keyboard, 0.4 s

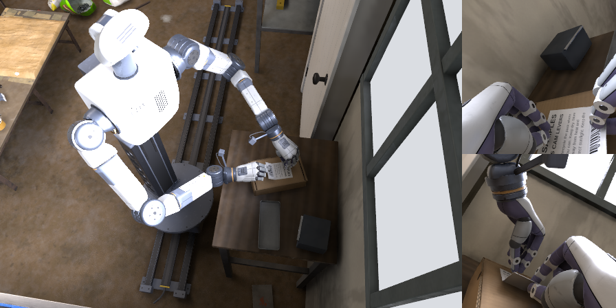R 110 1348 636, 81 57 13, 58 -81 -7, 0, tips 16 42 124, 17 53 125, 6 45 63, -10 43 56, -22 42 51. L 195 1348 660, 18 96 -21, -62 28 73, 0, tips 15 -41 124, 21 -51 125, 4 -49 125, -13 -51 122, -27 -53 110. Base. Camera 1435, -3 88 47, 100 3 0

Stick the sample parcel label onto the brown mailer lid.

L> f14 thumb 0 -3 -1 index -1 2 -1
